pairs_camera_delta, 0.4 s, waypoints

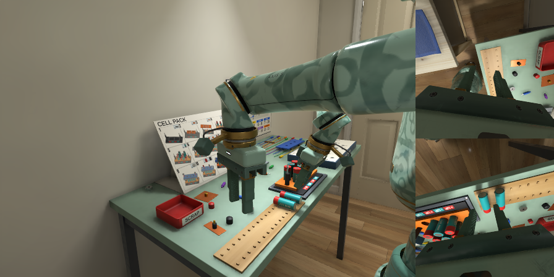R 293 136 710, -21 87 44, -68 20 -71, 39. L 67 128 467, 5 97 23, -39 -19 90, 42. Base. Camera 388, -5 -97 -22

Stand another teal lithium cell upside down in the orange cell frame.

R: position x=+1 y=+19 z=+4 rotation rx=+0.0 ry=-0.2 rz=+0.3 | L: position x=+0 y=+0 z=+0 | base forward=+0 left=+0 turn_left=+0.0
